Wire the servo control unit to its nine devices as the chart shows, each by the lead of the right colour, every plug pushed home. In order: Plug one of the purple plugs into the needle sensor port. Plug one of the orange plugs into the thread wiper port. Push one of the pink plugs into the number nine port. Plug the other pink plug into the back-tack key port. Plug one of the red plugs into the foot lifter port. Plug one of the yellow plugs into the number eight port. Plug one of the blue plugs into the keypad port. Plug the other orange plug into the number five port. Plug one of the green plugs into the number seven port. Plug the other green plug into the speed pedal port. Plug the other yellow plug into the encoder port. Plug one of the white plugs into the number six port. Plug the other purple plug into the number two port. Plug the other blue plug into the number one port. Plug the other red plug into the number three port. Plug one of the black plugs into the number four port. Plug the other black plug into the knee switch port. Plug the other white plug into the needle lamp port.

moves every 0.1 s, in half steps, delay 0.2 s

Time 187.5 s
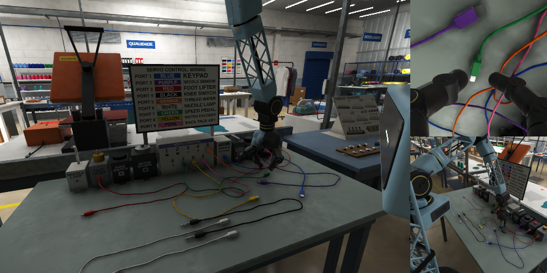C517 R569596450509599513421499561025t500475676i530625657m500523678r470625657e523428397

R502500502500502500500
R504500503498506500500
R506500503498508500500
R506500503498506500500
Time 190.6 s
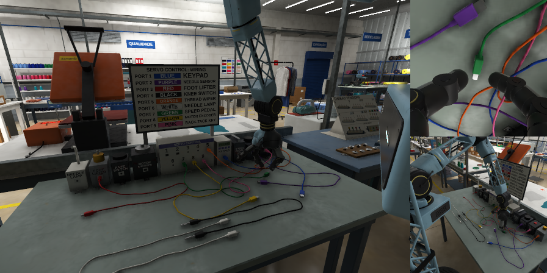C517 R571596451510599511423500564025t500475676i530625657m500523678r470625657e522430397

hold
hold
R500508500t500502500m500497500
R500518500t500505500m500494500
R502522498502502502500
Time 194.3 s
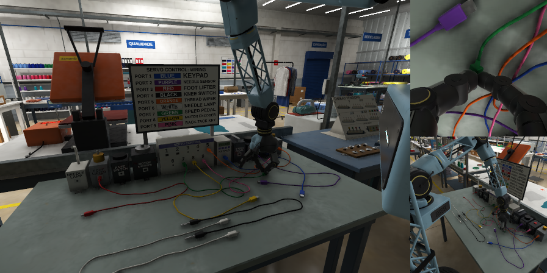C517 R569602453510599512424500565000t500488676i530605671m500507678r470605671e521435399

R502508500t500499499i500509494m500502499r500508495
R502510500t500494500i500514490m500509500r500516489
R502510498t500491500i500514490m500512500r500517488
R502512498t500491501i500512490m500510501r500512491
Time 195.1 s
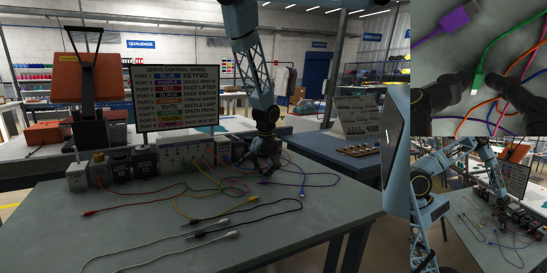C517 R569605452510599512424500565016t500479676i530623658m500518678r470624657e522436400

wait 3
Rt500501500m500498500
R498502500t500505500m500495500
hold
Rt500505500m500495500
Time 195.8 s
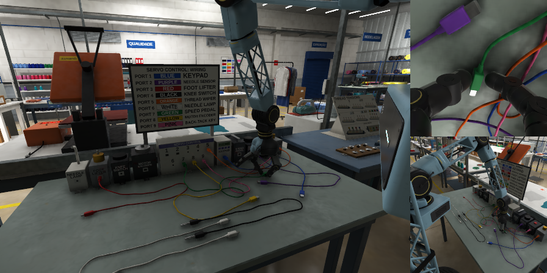C517 R570606452510599511424501565016t500479676i530625657m500518678r470624657e521438400

Rt500505498i500499501m500492497r500499501
Rt500516493i500495504m500475488r500494505
Rt500526487i500493506m500462478r500493506
Rt500528486i500492506m500459475r500492506
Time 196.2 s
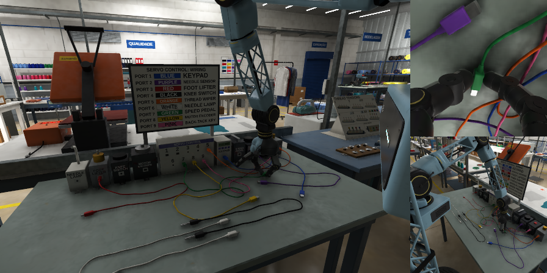C517 R570605452511599511424501565009t500482676i530624657m500514678r470624657e521437400

Ri500492506r500492506
R500500500i500492506r500492506
Ri500492505r500492505
Rt500525488i500492505m500463478r500492505
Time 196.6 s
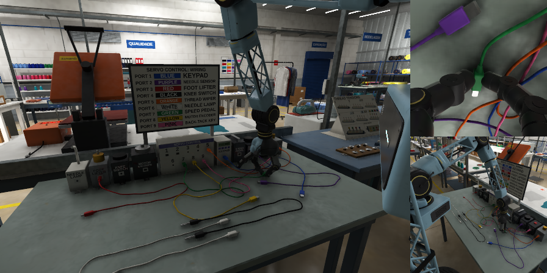C517 R569606452510599511424501565006t500483675i530617663m500513677r470615664e521438400

Rt500519491i500492505m500470484r500492505
Rt500514495i500492505m500478490r500492505
Rt500512495i500492505m500480491r500492505
Ri500492504r500493504
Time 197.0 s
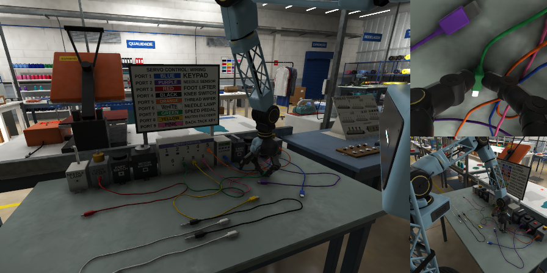C517 R569606452510599511424501565006t500483675i530607669m500513678r470605671e522437400

Rt500515494i500492504m500476489r500496502
Rt500513495i500493504m500480491
hold
Ri500496502r500499500
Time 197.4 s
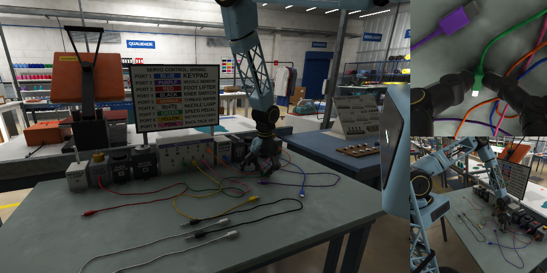C517 R569606452510599511424501565007t500483675i530599674m500513678r470597676e522437400

Rt500512495i500498501
Rt500508497i500506497m500486494r500507496
Rt500501499i500517491m500498498r500517490
Rt500495500i500522487m500506500r500522486
Rt500494500i500519487m500506500r500519487
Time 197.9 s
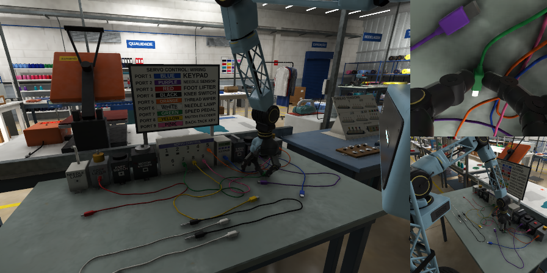C517 R569606452510599511424501565008t500483675i530598675m500514678r470600674e522437400

Rt500494501i500513490m500506501r500513490
Ri500509493m500503500r500508494
Rt500496501m500501500
hold
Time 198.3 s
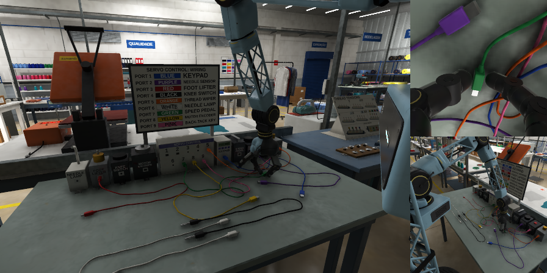C517 R569606452510599511424501565017t500479675i530619661m500519678r470620660e522437400

Ri500501499
hold
R500500500
R500490500t500499501
R500480500
R500474500t500501500
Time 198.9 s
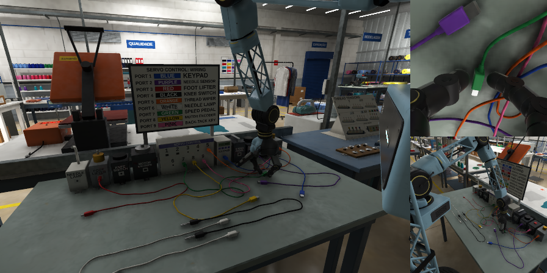C517 R569605452510599511424501565021t500476676i530623658m500521678r470625657e521437400

R502474500
R502484500t500502499
hold
hold
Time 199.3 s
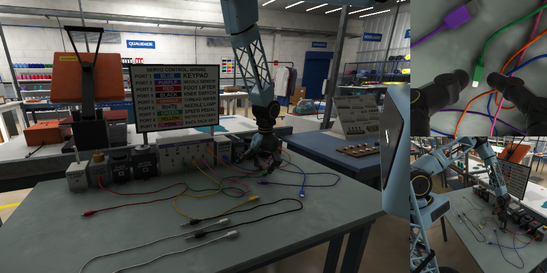C517 R570600452510599511424500565021t500476676i530623658m500521678r470625657e521433398

hold
hold
R503502496502502500500t500503500m500497500
R505504493t500504500m500495500
R507504491500502500500t500504500m500495500
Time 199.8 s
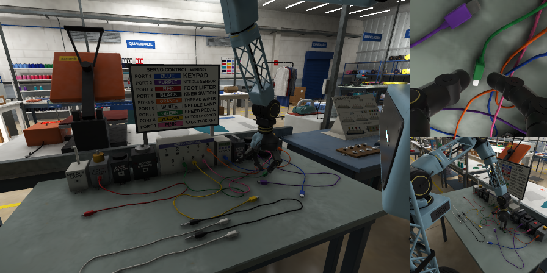C517 R570600452510599511424500565020t500477676i530623658m500521678r470625657e521433398

R507502493t500504500m500495500
Rt500504500m500495500
Rt500504500m500495500
Rt500504500m500495500
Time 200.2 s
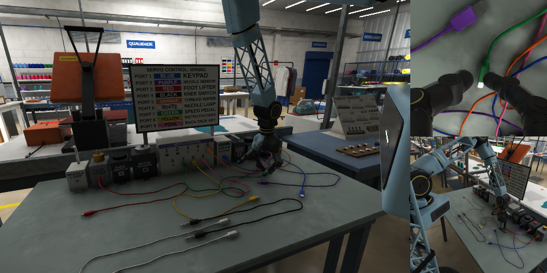C517 R571601450510599512425500566008t500482676i530623658m500514678r470625657e522433399

Rt500504500m500495500
Rt500504500m500495500
R502502500t500504500m500497500
R502506500t500504500
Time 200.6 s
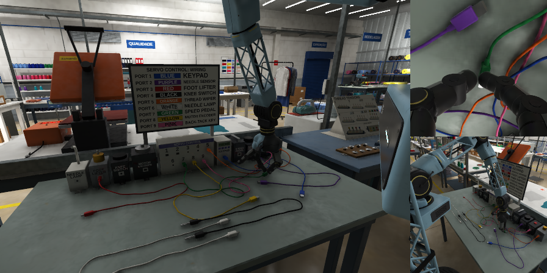C517 R571601450510599512425500566000t500487676i530623658m500509678r470625657e522433399

R500508500t500502499i500501499m500495498
R498508502t500503499i500498502m500494498r500497503
R496506502i500496503m500494498r500495505
R496504502i500496503r500494505
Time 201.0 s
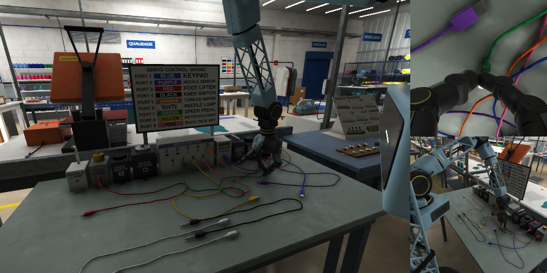C517 R571602451510599512425500566000t500488676i530623659m500508678r470625657e522433399

R495504505i500497502r500495504
R495504505t500503499m500496499
R495504507t500502499i500503498m500497499r500501499
R495502507i500504497r500502498
